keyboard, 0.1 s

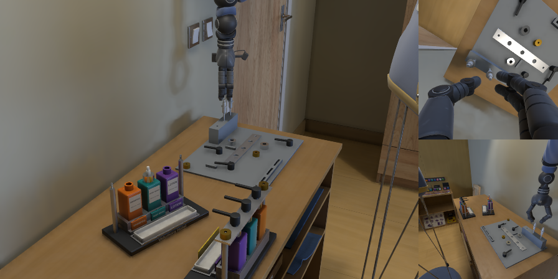R 64 658 1791, 0 100 1, 4 1 -100, 30, tips 0 -27 176, 15 26 178, -15 25 178. Base. Camera 841, 0 43 90, 100 -1 0

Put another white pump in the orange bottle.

> f7 s1
